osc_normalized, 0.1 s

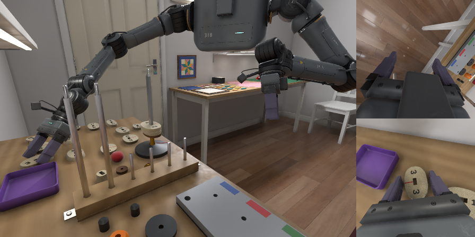R 708 -412 18, 74 -2 -67, -3 -100 0, 66. L 329 223 123, 31 18 -93, 95 -10 30, 94. Base. Camera 962 201 297, -85 -42 -31, -44 90 -2

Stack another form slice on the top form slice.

[-0.004, -0.001, 0.000, 0.000, 0.000, 0.000, -0.31, 0.000, 0.000, 0.000, 0.000, 0.000, 0.000, -1.00, 0.000, 0.000, 0.000]
